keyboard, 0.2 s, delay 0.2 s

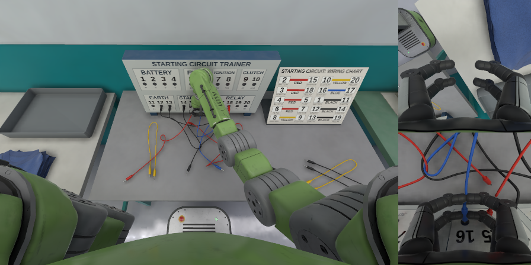R 10 697 520, 0 100 9, -100 0 -1, 0, tips 18 -3 128, 18 9 128, -18 10 128, -18 -10 129. L -642 618 147, 4 100 6, -90 1 45, 33, tips 19 24 131, 18 -24 131, -18 -24 131, -18 24 131. Base. Head 0 60. Camera 1594, 0 87 50, 100 0 0

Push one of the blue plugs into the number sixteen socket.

R> w2 L> x1
